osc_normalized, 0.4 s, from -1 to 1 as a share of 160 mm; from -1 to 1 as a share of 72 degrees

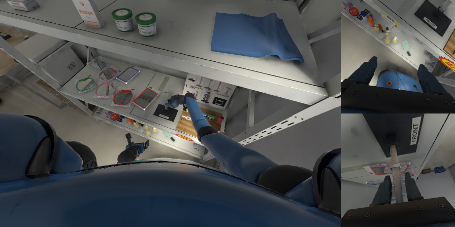R 620 88 922, 19 72 -67, -97 26 0, 32. L 263 228 948, 53 4 -85, 20 -98 8, 94. Base. Camera 95 7 1709, 48 5 -88, 11 -99 0

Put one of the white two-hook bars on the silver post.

[-0.102, -0.166, 0.094, 0.022, 0.071, -0.069, 0.00, 0.000, 0.000, 0.000, 0.000, 0.000, 0.000, -1.00, 0.000, 0.000, 0.000]
